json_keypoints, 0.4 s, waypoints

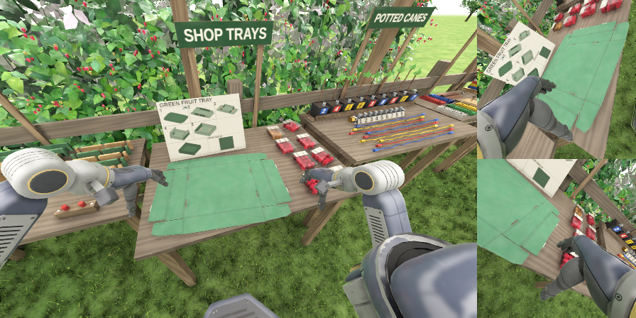R 384 -349 115, 0 0 -100, 100 0 0, 96, tips 15 -12 123, 21 106 124, 4 106 125, -13 107 122, -28 104 102. L 442 179 183, -1 0 -100, -77 64 1, 96, tips 15 12 123, 21 -106 124, 4 -106 125, -13 -107 122, -28 -104 102. Base. Head -13 43. Camera 116 -19 588, 72 -17 -68, -23 -97 0
{"right": {"points": [384.1, -349.6, 234.8, 325.5, -349.5, 115.1, 441.5, -349.5, 114.6], "thumb": [14.9, -12.0, 123.1], "index": [21.1, 105.6, 124.2], "middle": [3.9, 106.3, 125.3], "ring": [-12.6, 106.7, 121.6], "little": [-28.2, 104.3, 102.2]}, "left": {"points": [442.3, 178.3, 303.1, 397.2, 216.2, 183.6, 486.0, 141.6, 182.7], "thumb": [15.1, 12.0, 123.1], "index": [21.1, -105.7, 124.2], "middle": [4.0, -106.2, 125.3], "ring": [-12.5, -106.9, 121.5], "little": [-28.1, -104.4, 102.2]}, "base": [0.0, 0.0, 0.000], "head": [-0.227, 0.742]}

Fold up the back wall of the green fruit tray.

{"right": {"points": [382.7, -349.5, 235.4, 324.5, -349.4, 115.5, 440.5, -349.5, 115.3]}, "left": {"points": [440.9, 178.4, 303.7, 396.0, 216.2, 184.1, 484.9, 141.7, 183.4]}, "base": [69.2, -9.1, -0.062]}
